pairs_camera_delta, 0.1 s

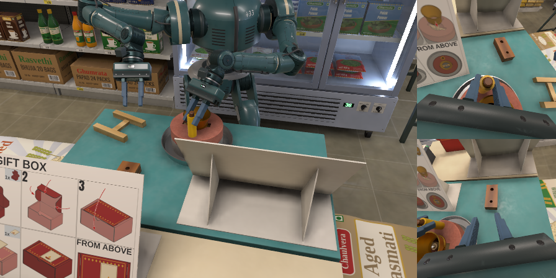R -235 -114 993, 1 100 -7, -100 1 -4, 36. L -54 -60 992, -46 89 1, -76 -40 52, 27. Base. Camera 722, 0 -79 -62

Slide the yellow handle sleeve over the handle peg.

L: position x=+1 y=+2 z=+2 rotation rx=+0.1 ry=+0.0 rz=-0.1 grip=-16 | base forward=+0 left=+0 turn_left=+0.0
